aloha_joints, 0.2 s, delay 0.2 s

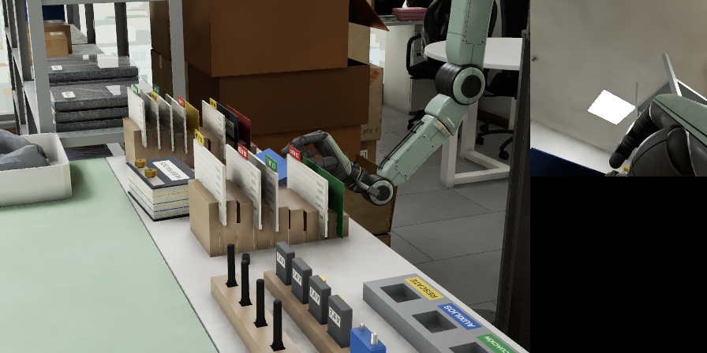R joints -29 -2 50 9 76 9, 507 225 71, 87 49 -5, 16 -20 97, 0, tips 20 44 148, 22 69 149, 8 53 77, -14 51 69. Torso joints 710. Base. Camera 286 1945 583, 15 -94 -31, -99 -16 -1
[-0.511, -0.039, 0.867, 0.159, 1.327, 0.166, 0.00, 0.020, 0.044, 0.148, 0.022, 0.069, 0.149, 0.008, 0.053, 0.077, -0.014, 0.051, 0.069, 0.710, 0.000, 0.000, 0.000]

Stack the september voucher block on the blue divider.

[-0.462, -0.169, 1.262, 0.159, 0.989, 0.129, 0.03, 0.019, 0.040, 0.149, 0.022, 0.072, 0.150, 0.008, 0.053, 0.085, -0.014, 0.050, 0.078, 0.710, 0.000, 0.000, 0.000]
